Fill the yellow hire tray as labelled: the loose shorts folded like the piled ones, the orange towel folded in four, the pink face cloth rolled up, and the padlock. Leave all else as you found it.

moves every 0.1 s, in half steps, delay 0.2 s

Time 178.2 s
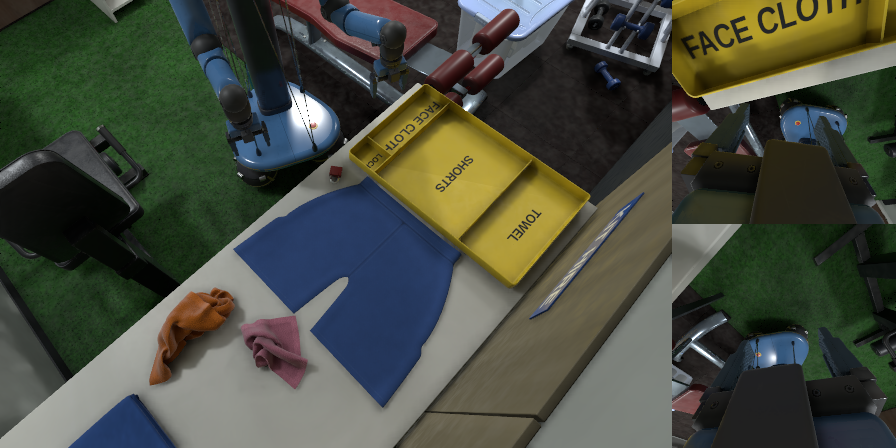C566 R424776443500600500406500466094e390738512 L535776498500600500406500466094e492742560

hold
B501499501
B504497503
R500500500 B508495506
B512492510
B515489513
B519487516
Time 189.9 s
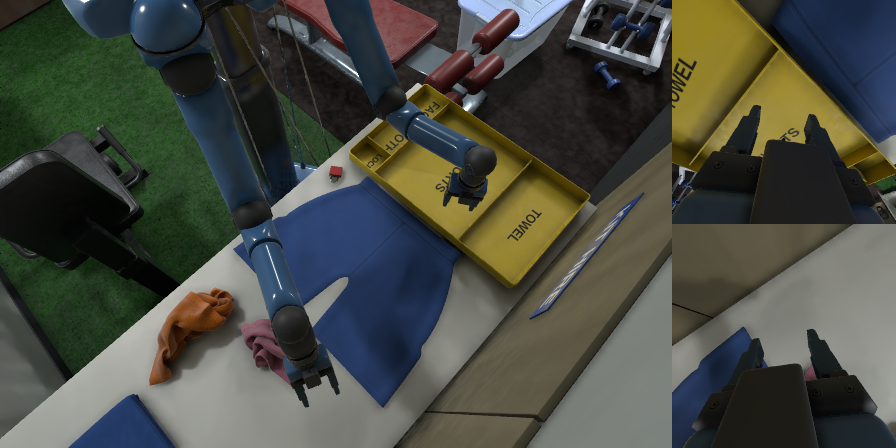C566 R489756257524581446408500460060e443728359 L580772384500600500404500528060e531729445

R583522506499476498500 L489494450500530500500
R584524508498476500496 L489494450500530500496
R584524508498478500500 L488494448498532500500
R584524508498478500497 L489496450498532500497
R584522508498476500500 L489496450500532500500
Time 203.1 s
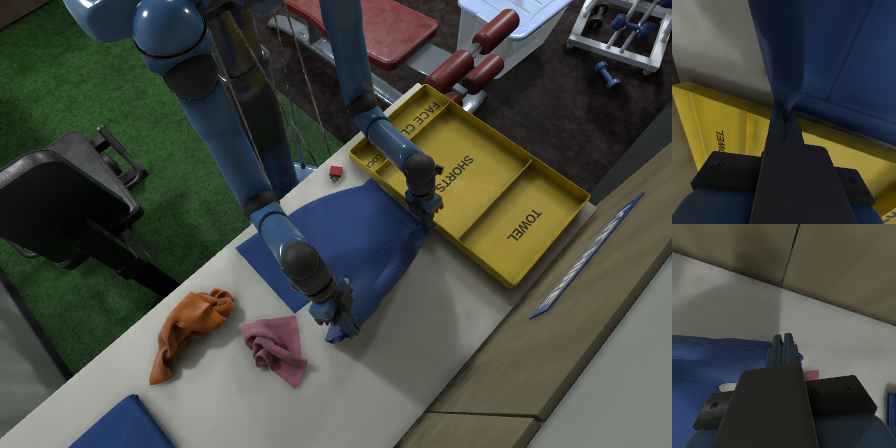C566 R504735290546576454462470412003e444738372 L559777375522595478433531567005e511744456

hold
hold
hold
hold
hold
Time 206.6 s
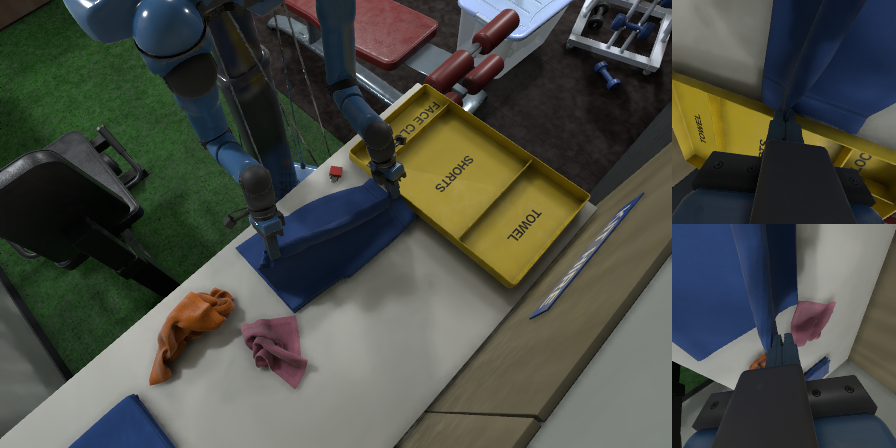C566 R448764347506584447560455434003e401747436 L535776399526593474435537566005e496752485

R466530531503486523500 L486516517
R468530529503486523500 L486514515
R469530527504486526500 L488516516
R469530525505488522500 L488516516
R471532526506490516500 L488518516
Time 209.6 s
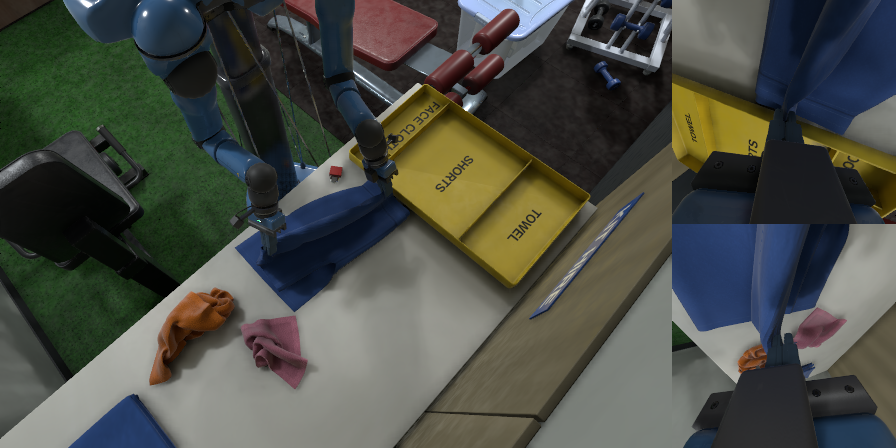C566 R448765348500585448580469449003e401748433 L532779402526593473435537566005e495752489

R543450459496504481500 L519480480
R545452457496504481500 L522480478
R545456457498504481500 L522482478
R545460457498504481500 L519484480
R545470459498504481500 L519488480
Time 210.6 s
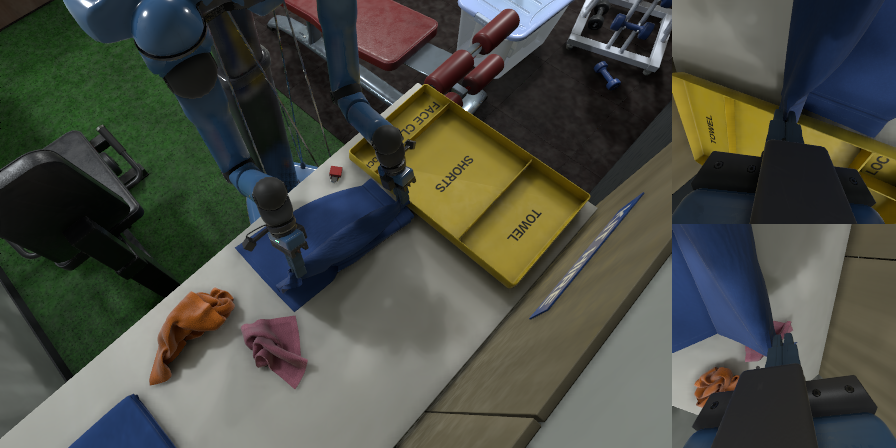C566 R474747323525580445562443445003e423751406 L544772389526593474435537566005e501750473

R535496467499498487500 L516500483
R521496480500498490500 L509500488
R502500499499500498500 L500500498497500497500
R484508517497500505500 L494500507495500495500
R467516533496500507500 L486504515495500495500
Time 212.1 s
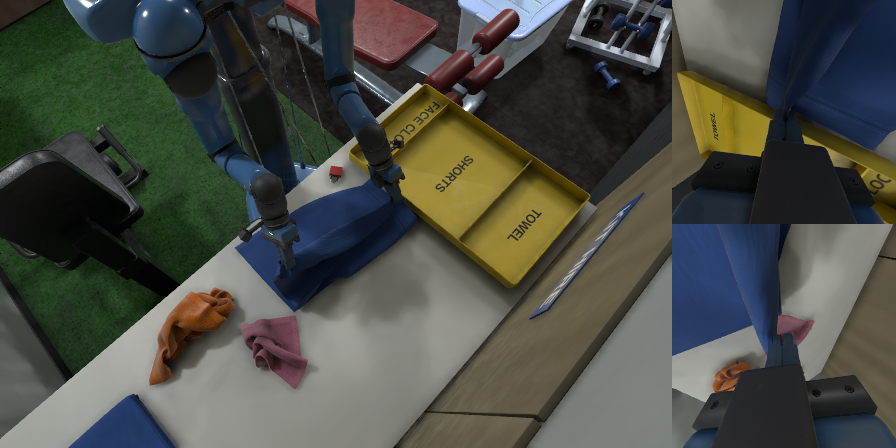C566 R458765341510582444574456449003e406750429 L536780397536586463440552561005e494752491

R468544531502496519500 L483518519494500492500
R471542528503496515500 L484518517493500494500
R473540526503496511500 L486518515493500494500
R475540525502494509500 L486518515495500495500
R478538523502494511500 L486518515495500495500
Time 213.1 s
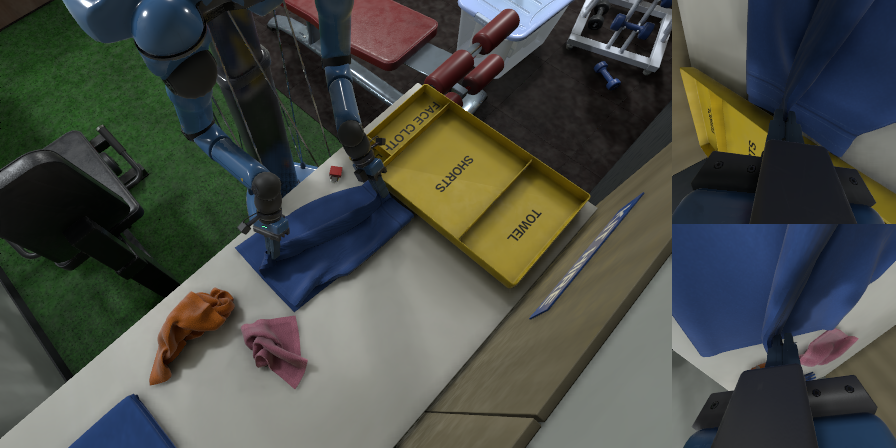C566 R444788354495585447586477455003e390743441 L528790405545577455446564555005e492749511

hold
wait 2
L500498500
R498500501500500500510 L500498500500500500510
R498500501500500500509 L498498501500500500506
R495498503500500500520 L497500503500500500518
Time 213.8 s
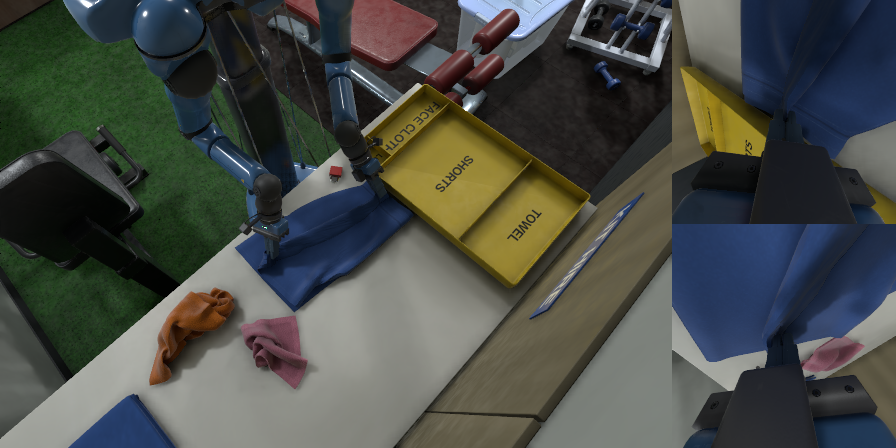C566 R443790355494585447587478456003e389742441 L527791406545577454446564554005e492749512

R495498505 L497500505
R495498505500500500526 L495498505500500500527
R497496503 L495496505
R497494505500500500526 L495496505500500500527
R495492505 L494492507
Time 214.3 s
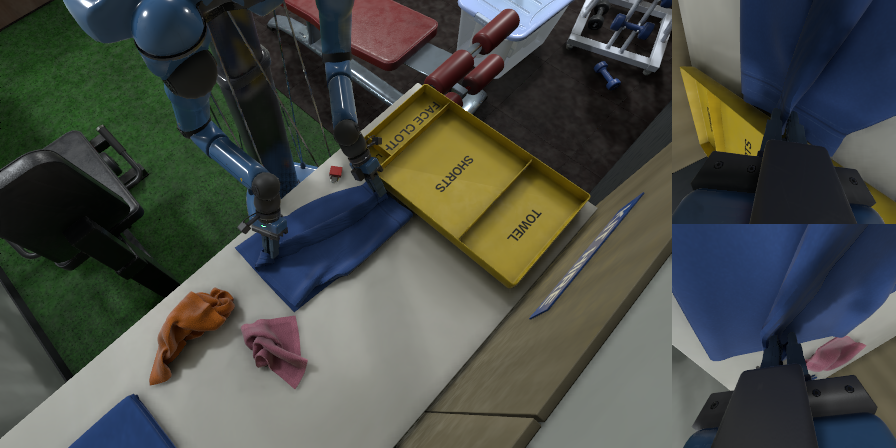C566 R442789356495585447587478456028e388741442 L526790407545577454446564555024e493748513

R493488504500500500503 L494488507500498500504
R492482506 L494482507
R494476509500500500503 L494476507500500500503
R494472507 L492472506
R495476505 L495476505
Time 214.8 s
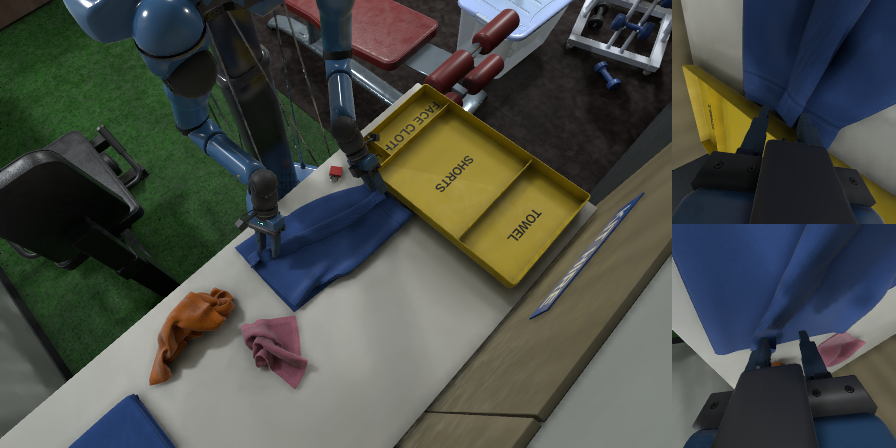C566 R441785358495585447587478456045e386740444 L525786409545577455446564554045e493748515

L498488501
hold
R500500500
hold
R502500499500508498503 L499500496500496502504
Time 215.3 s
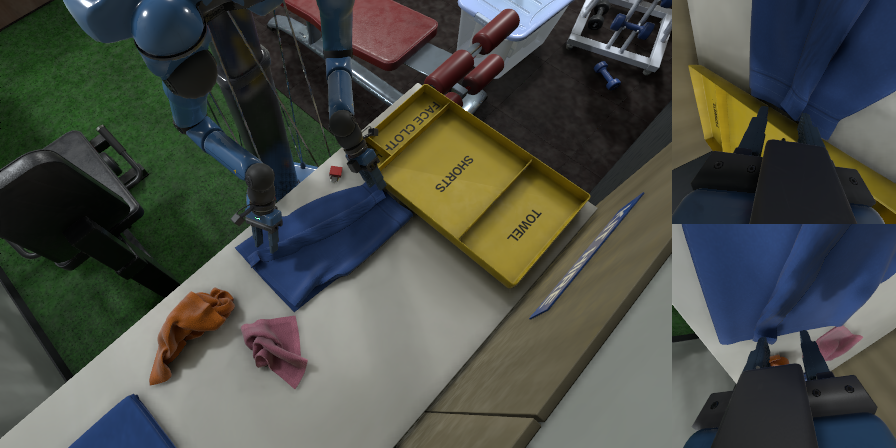C566 R440782359495585447587478456045e386740445 L524783410545577455446564554045e494748515

R510500494503520495500 L499500485500484508500
R514500491504530493506 L499500477501476513507
R517502490504534491500 L500502475501474515500
R517502490505534489503 L499502477501474515504
R514500491505534489500 L499502479501474515500
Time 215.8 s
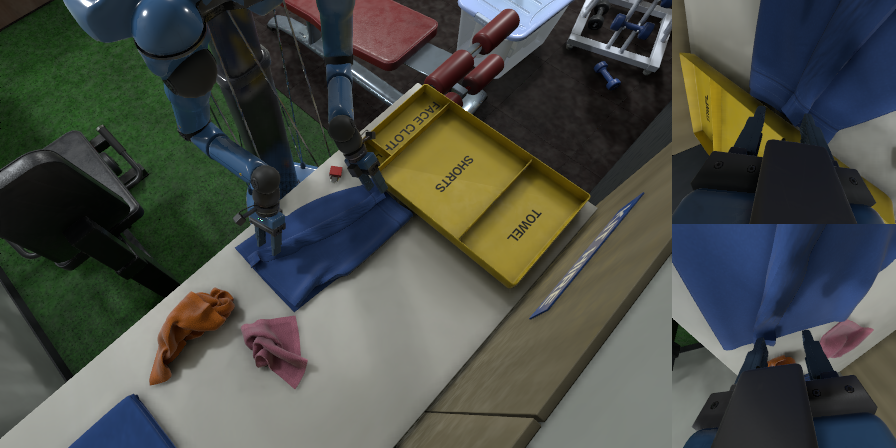C566 R443782357489586451575475439051e390743438 L524784405545580461433559545052e494750507

R514500493504534491503 L499502479501474515503
R514502493504534491500 L498502481503474515500
R514502493505534489503 L498502481503474515504
R514502493505534489500 L499502479501474513500
R514502493504534491504 L498502481501474513503
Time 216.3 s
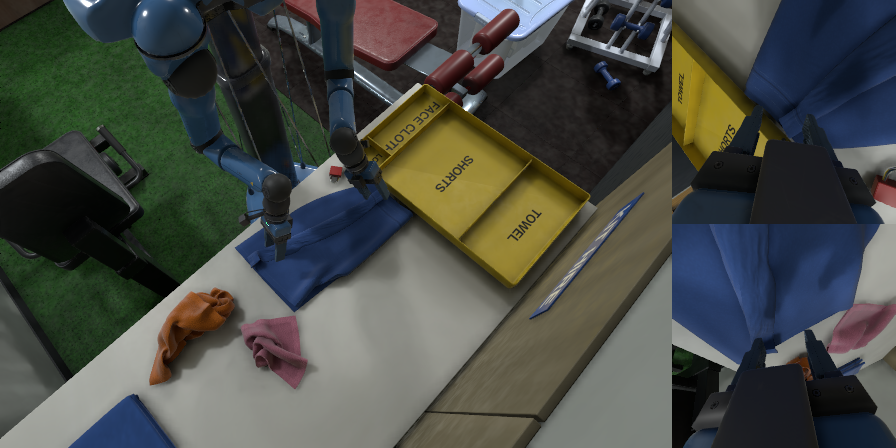C566 R447783355483590460546472416060e399748431 L523784399541587475415547524063e495752493

R514500493504534491500 L498502483501474515500
R514502495504532491503 L497502485501474515504
R513502497505532489500 L497502485501474515500
R512502495505534489503 L496500483501476515503
R512502495504534491500 L497502485501476515500
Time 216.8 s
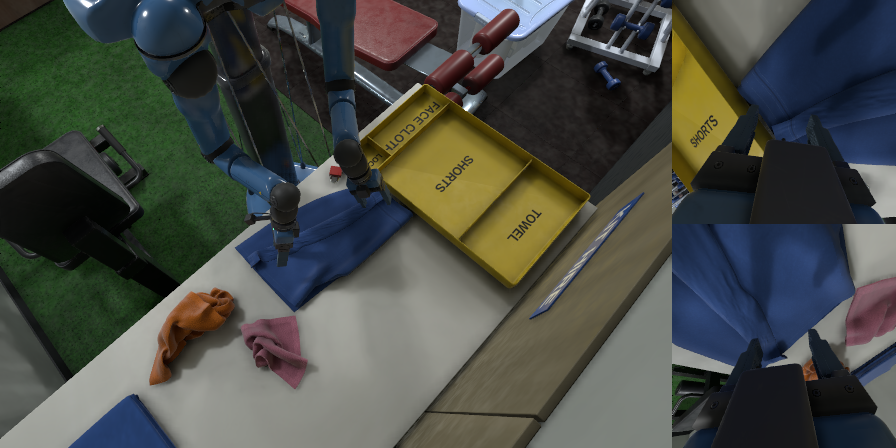C566 R451783353481593470514472405070e406750425 L523785394534593485406535502073e496751481

R511504497504534491503 L497502487501474515504
R511504497505534489500 L497502487501474515500
R511502497505532489503 L497502487501474515503
R511502497502532490500 L497502489501474515500
R511504497502534490503 L496502491501474513504
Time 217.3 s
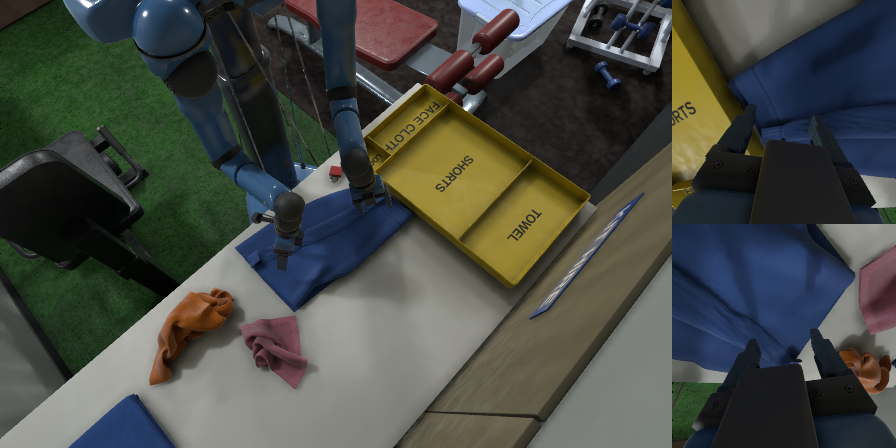C566 R454784352481596479484476404076e412751420 L522786391525596492405523481080e497750472

R509504496505534489500 L498502491501474513500
R509502498505534489503 L498500491501474515503
R509502498504534491500 L498502493501474515500
R509504498504534491503 L498502493501474515504
R509504498505532489500 L499502496501476515500
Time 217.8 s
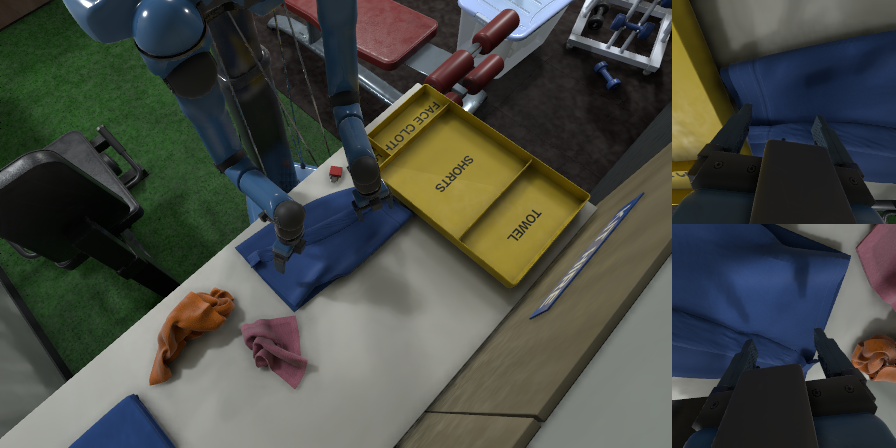C566 R456785351485598488451483414082e416752416 L521786388513599498410511458087e499749466

R509504498505532489503 L497502495501476515503
R507504498504534491500 L497502495501474515500
R507504498504534491503 L499504498502478511500
R508504500503534488500 L500504498
R506504499503534488503 L502506499500498502500
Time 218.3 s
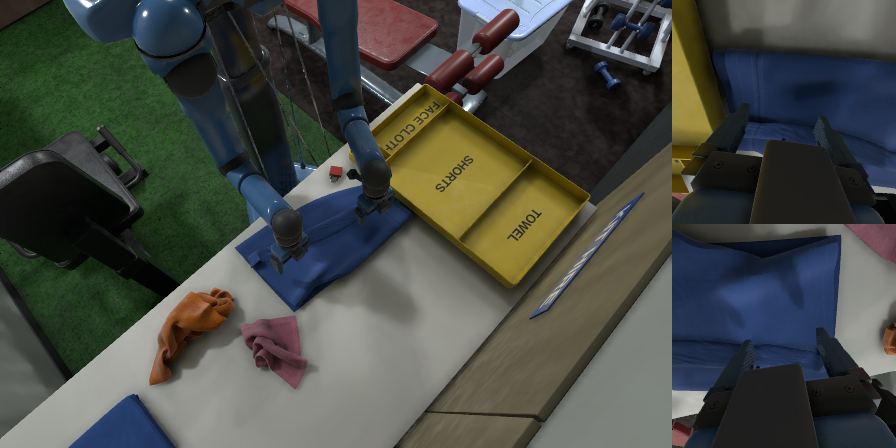C566 R459787350492600496425492434091e418752414 L521787387501600500422501438094e502748462

R504504499504534491500 L502510499
R504508499504526493500 L500512498
R504512499501512496500 L500514498
R502516499 L500516500
R502520499500500500500 L502518500
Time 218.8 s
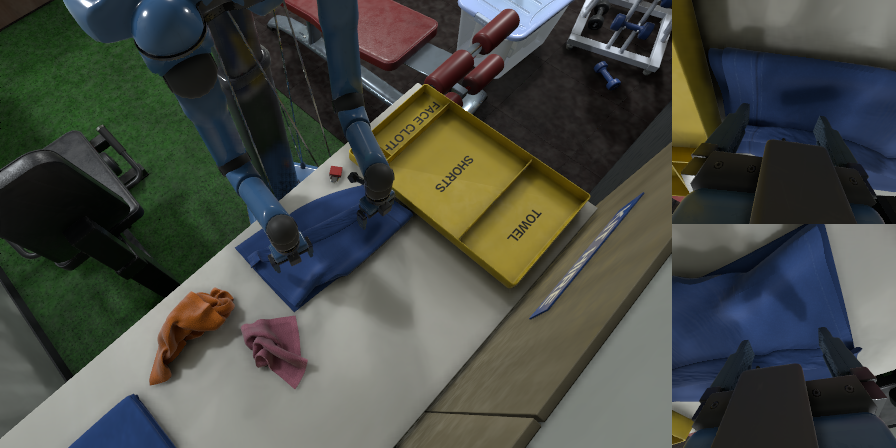C566 R460789350500600500411500455094e418752414 L521791387500600500422500437094e502748462

R500524498 L502520499
R500526498 L500520500
R500522498 L500514500
L500506500
R500502502
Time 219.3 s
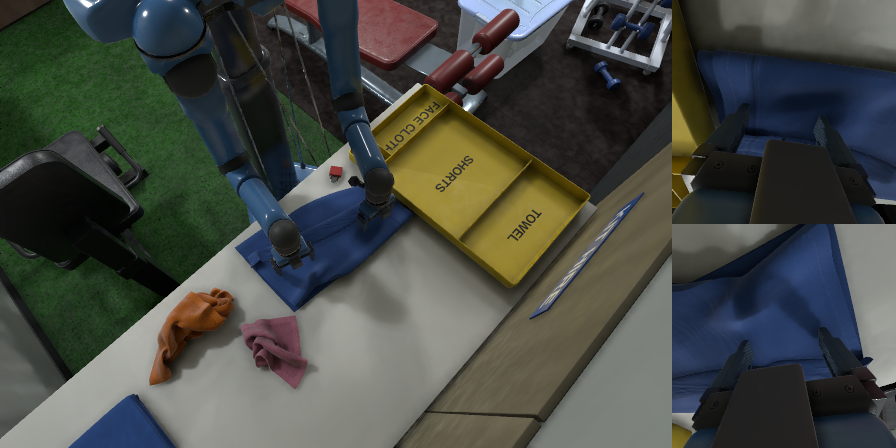C566 R460795350500600500411500455094e417752415 L521795387500600500422500437094e502748463

hold
hold
R493498511 L491500510
R484498523 L482500522
R480498530 L479500528
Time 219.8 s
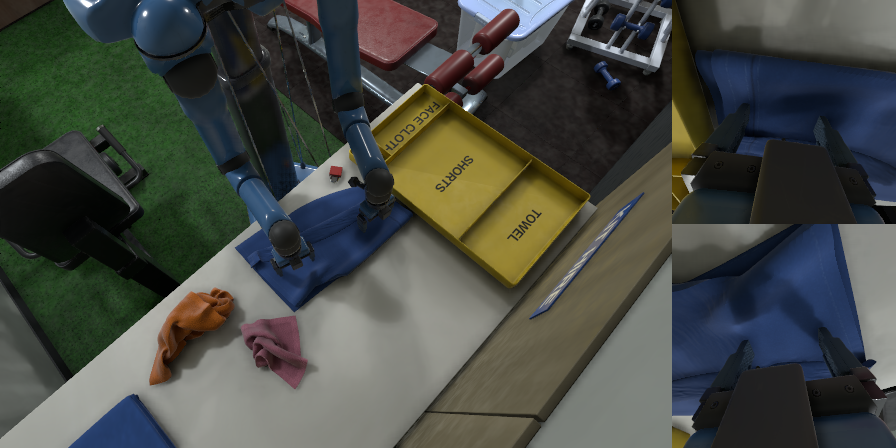C566 R459796351500600500411500455094e416752416 L520796388500600500422500437094e501748464

R480500530 L479498526
R483500529 L479498526
R483498529 L480500524
R481498528 L480502524
R481500526 L481500526
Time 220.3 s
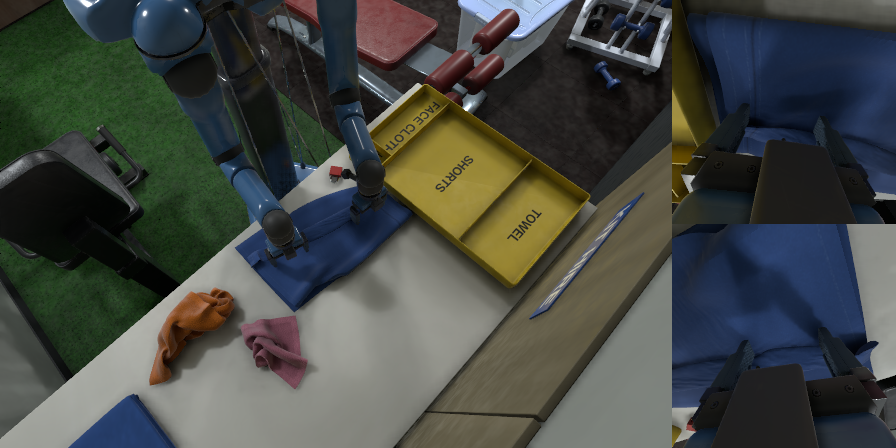C566 R454795359500600500411500455094e411751424 L515795395500600500422500437094e499750471

R481500528 L481498526
R483498527 L480500524
R490500516 L488500514
L497500505
R500500500
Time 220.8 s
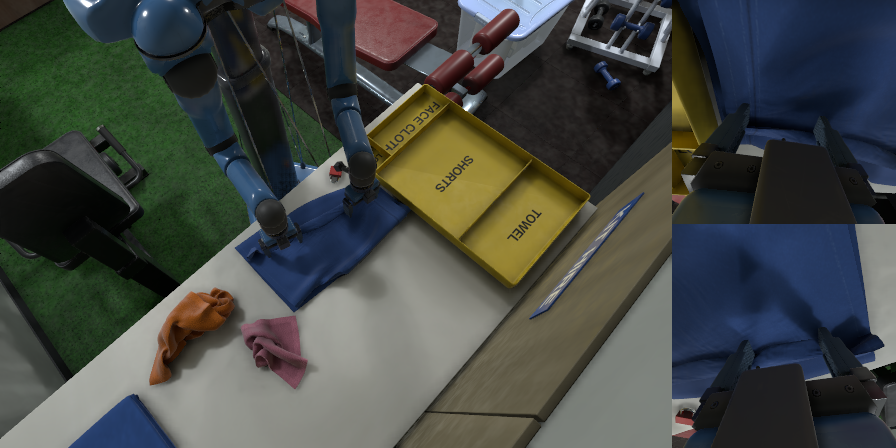C566 R450795365500600500411500455094e407749431 L510795400500600500422500437094e497751478

hold
hold
hold
hold
hold
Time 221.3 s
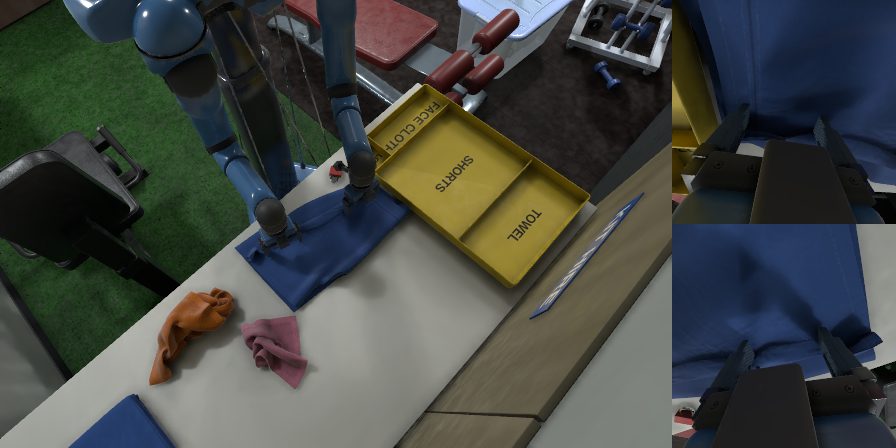C566 R450795365500600500411500455094e407749431 L510795400500600500422500437094e497751478

R488500514 L489498510
R477498527 L478496522
R474496533 L473496526
R476496533 L475498527
R476498531 L475498525
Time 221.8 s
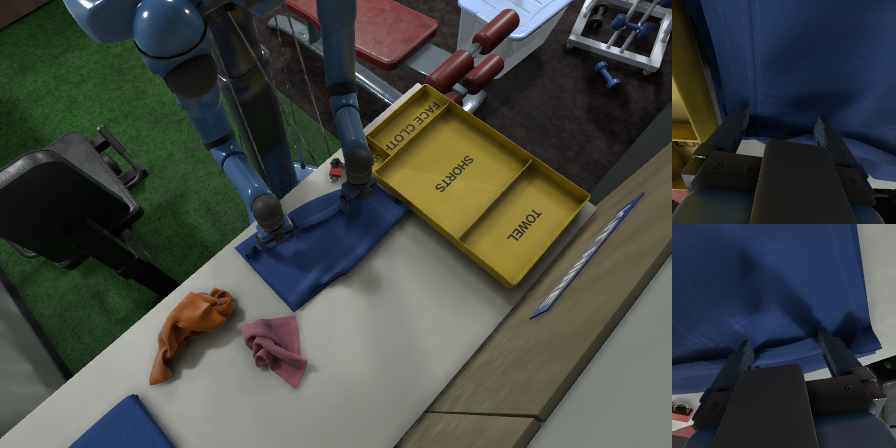C566 R446795371500600500411500455094e403747436 L506795405500600500422500437094e496751482

R475500529 L474498524
R475500529 L474498523
R475500529 L476500521
R479498526 L479500518
R485498521 L482498516
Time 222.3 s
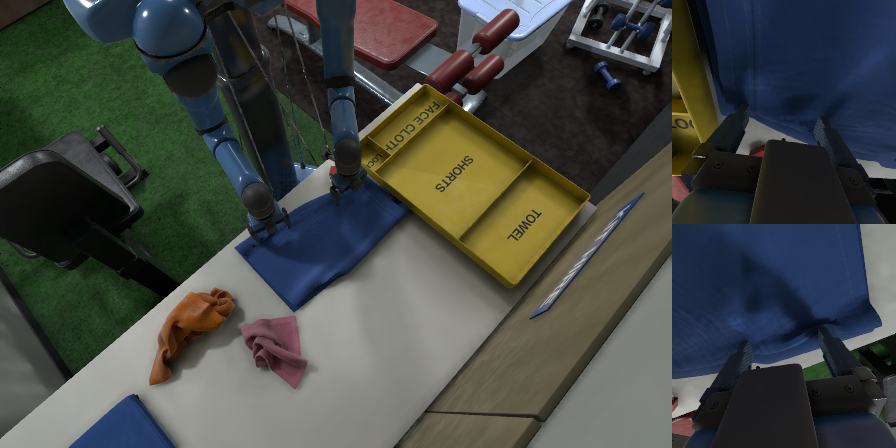C566 R439795379500600500411500455094e398743446 L499795411500600500422500437094e495752489

R488492514 L487492511
R491486510 L492486508
R494478509 L494478507
R494472507 L494472507
R497464505 L495464505
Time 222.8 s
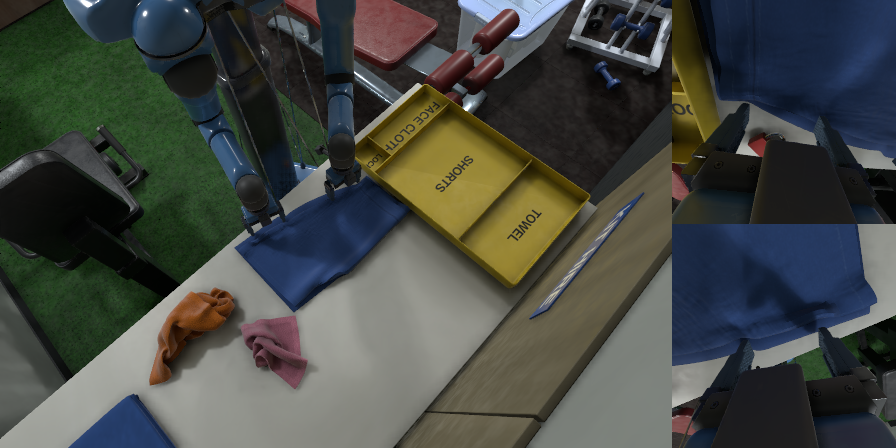C566 R437792382500600500411500455094e396741451 L497791414500600500422500437094e495752491

R499462504 L497464503
R500476502 L498478501
L500492500500500500500
hold
hold
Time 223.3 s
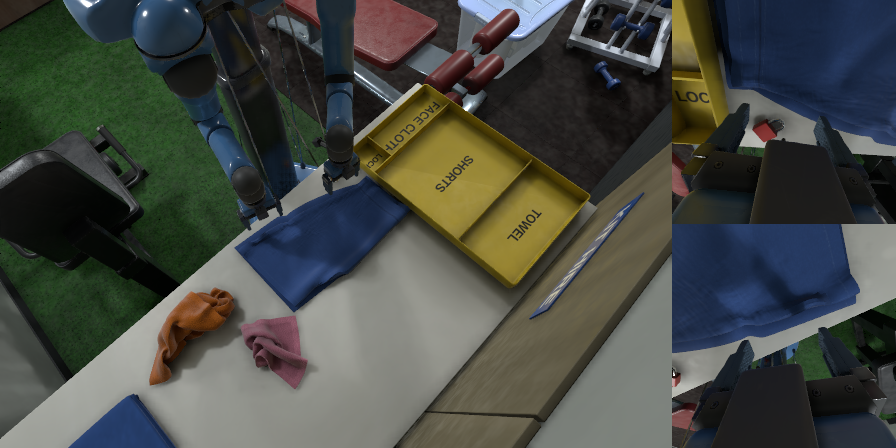C566 R436785383500600500411500455094e396741451 L496785414500600500422500437094e495752490

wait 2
R502500500500500500495 L515500456498498500494
R504500501500500500491 L531498415499496498489
R504502499 L534498401499496498500
R506504499500500500486 L531500405499496498483
R507502504 L527498412
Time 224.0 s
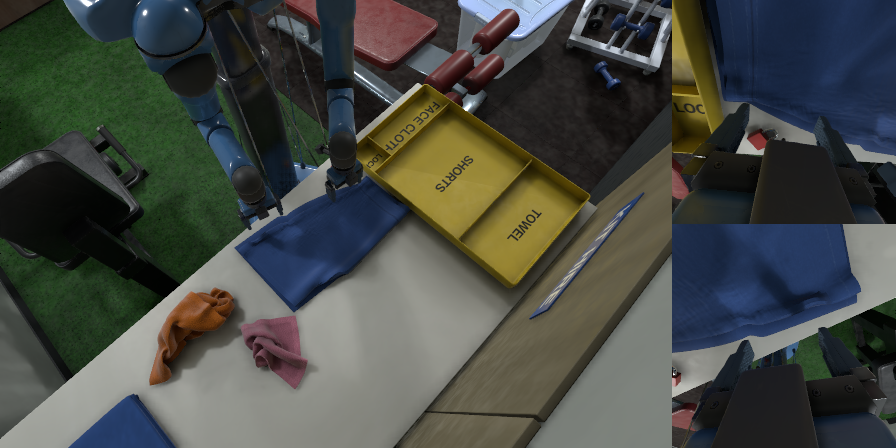C566 R436785383500600500411500455094e396741450 L500785403501600499423500436094e496751476

R509502506500500498495 L522498417497498497487
R511502507497498497500 L517498422497496497500
R517504506491496494497 L510498426496496499494
R523504508489494493500 L502498433496496499500
R528504511491494494497 L496500439497496497500
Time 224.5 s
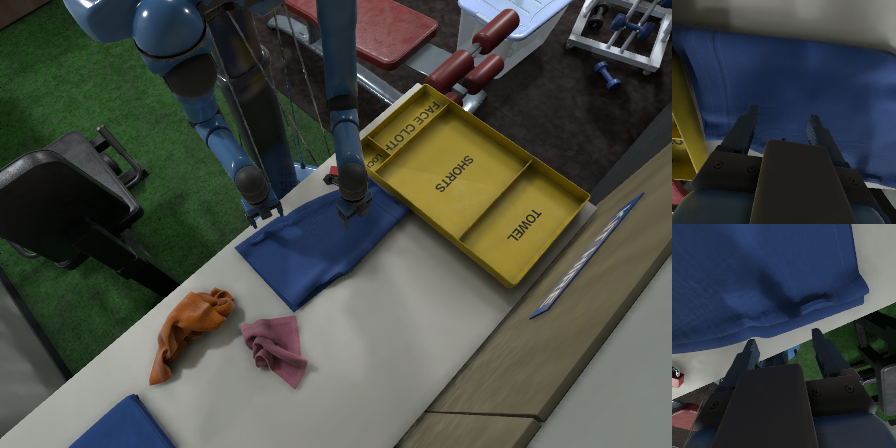C566 R440786384502600497412500453074e391740449 L506785377503600498426500433065e498745456

R532506514491494494500 L489502444
R534508514491494494496 L483504444498498500497
R536506515491494494500 L479506443498498500500
R534506514489494493497 L475508442498498500500
R530508513489494493500 L476512447498498500500
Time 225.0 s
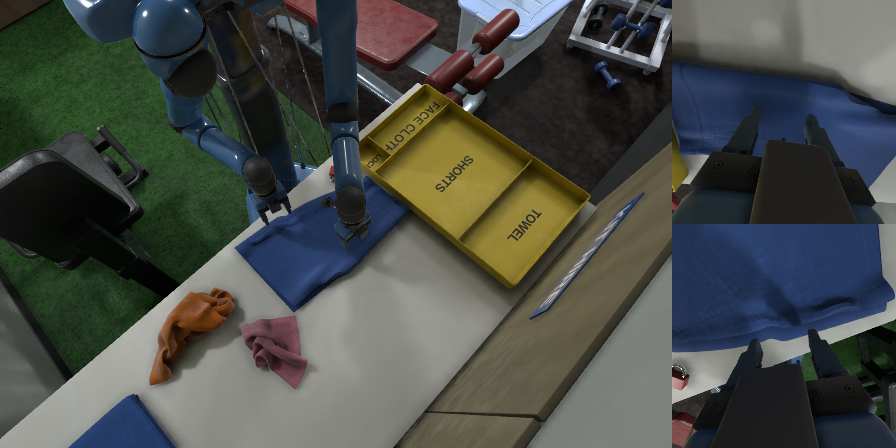C566 R448788387507599489414500449067e379738441 L504785362504600496427500431062e497739442

R526508510491494494497 L476514455498498500500
R521508507491492494500 L483512467498498500500
R513508505491494494500 L489512479498498500497
R507508504495496497500 L494512490498498500500
R502510500 L499512498
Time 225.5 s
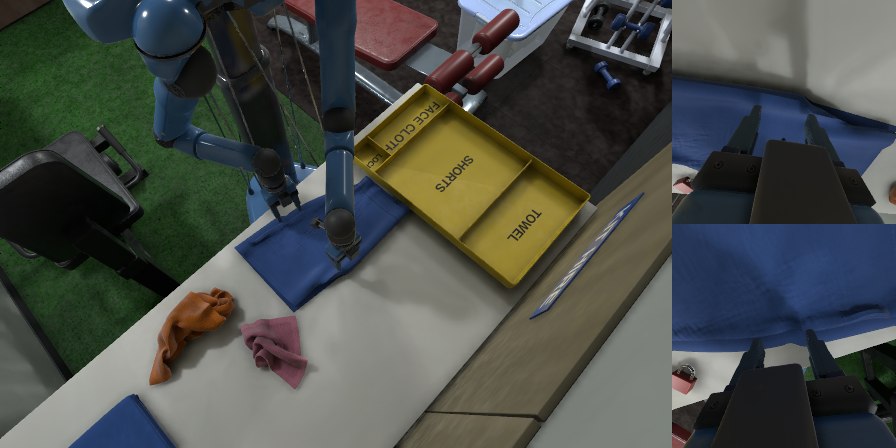C566 R455790390513597480417500444061e372737431 L498789350505600496429500430062e495732433

R500510500 L500512500
R500512500 L500512502
R500512500 L500510500
R500512500 L500510500
L500506500
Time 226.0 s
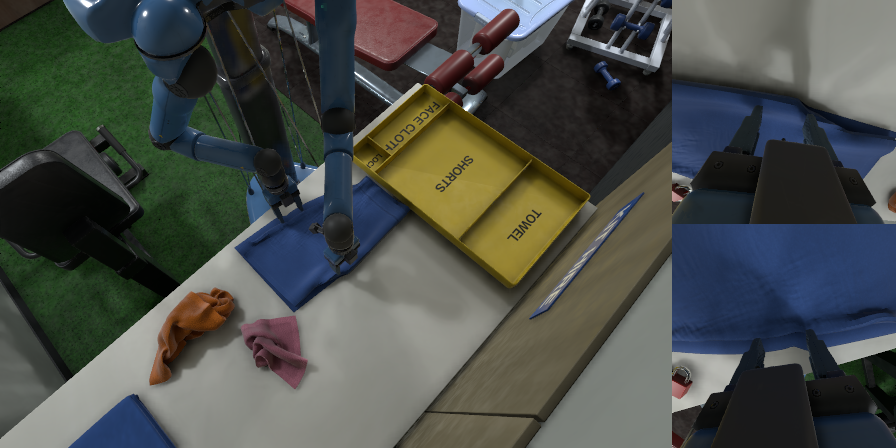C566 R455793390515597479418500443061e372737430 L497793350505600495429500429059e495732432

hold
hold
R500506500 L502506500
R500514498 L502514500
R502514499 L500514500
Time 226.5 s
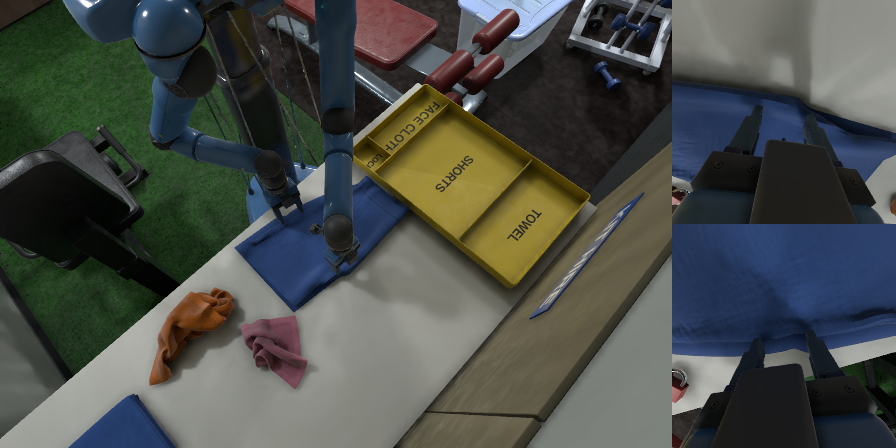C566 R455795390515597479418500443061e372737430 L498794350505600495429500429059e495732432

R502512499 L500510500
R502508500 L500508500
R500508500 L500506500
R500508498500500498497
R500508500500500500496
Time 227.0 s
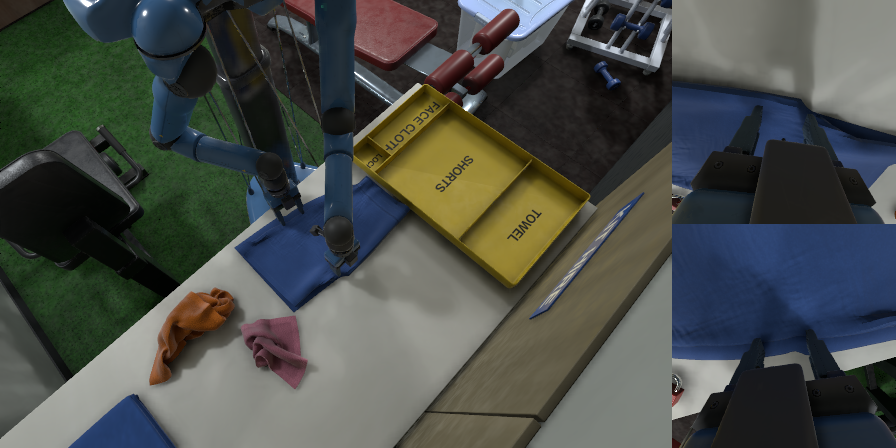C566 R455797390515597479418500443061e372737430 L498797350505600495429500429059e495732432

R500510500500500500490 L500504500500500500492
hold
R500508500502500500490
hold
R500510500500500500509
